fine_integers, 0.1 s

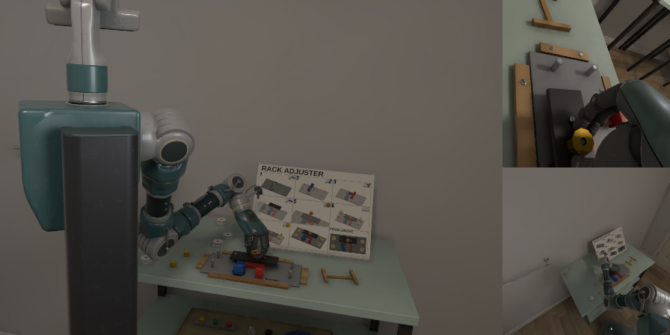R 240 -518 905, -1 -1 -100, -96 -27 1, 24, tips 10 25 124, 25 63 125, 6 66 125, -10 40 60, -22 40 54. Base. Camera -828 109 1478, 85 -47 -23, -47 -88 7
24007,-51768,90495,24984,-18868,25,2406,1039,2533,12395,2525,6305,12518,638,6575,12518,-987,3999,5952,-2177,3987,5419,0,0,0

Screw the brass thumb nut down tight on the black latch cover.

24013,-51620,90748,24970,-18920,0,2600,939,2433,12295,2525,6405,12418,638,6875,12518,-997,3996,5958,-2142,3989,5441,4,2,2
